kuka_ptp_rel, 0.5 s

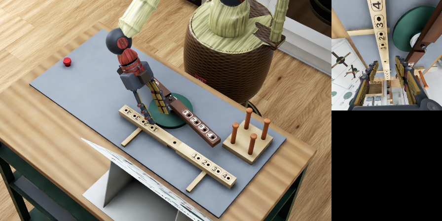R joints 2 7 44 71 38 64 -109, 637 133 987, 1 55 -84, -100 2 1, 51. Torso joints 145. Camera 1472 869 2346, -49 -41 -77, -64 77 0

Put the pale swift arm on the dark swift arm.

PTP_REL {A1 -2.43, A2 3.34, A3 0.94, A4 -1.73, A5 1.26, A6 -2.33, A7 -1.01}
